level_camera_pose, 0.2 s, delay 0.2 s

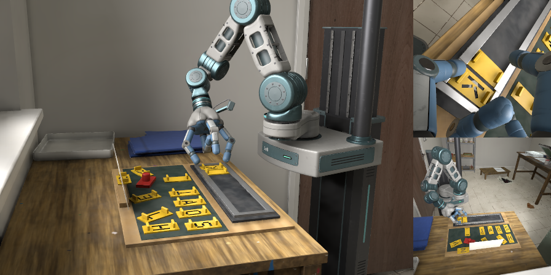R 16 376 1287, 16 78 -61, -97 0 -26, 68, tips 0 -44 158, 62 0 158, 0 44 158, 24 0 98. Camera 425, 0 24 97, 100 -1 0
R504594572516578439403500474068t500500500i500500500m500500500r500500500

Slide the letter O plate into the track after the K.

R502590556516578440404500474068
